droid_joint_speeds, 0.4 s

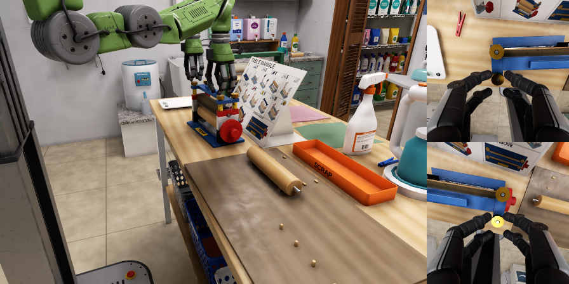R joints -25 6 77 22 49 -133 151, 529 11 212, 0 0 -100, 23 -97 0, 19, tips 18 -18 147, 18 17 146, -18 17 146, -18 -17 147. L joints 8 -10 83 37 124 143 -155, 520 261 210, -1 -1 -100, -2 -100 1, 20, tips 18 18 147, 18 -18 146, -18 -18 146, -18 18 146. Torso joints 846. Base. Camera 140 -877 443, 34 85 -40, 92 -38 -1

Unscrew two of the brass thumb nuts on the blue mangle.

[0.00, 0.00, -0.12, 0.04, -0.07, 0.12, -0.08, 0.85, 0.000, 0.000, 0.000, 0.000, 0.000, 0.000, 0.000, 0.000, 0.000, 0.000, 0.000, 0.000, 0.00, -0.04, 0.00, -0.08, 0.17, -0.23, 0.17, 0.84, 0.000, 0.000, 0.000, 0.000, 0.000, 0.000, 0.000, 0.000, 0.000, 0.000, 0.000, 0.000, 0.000, 0.000, 0.000, 0.000]
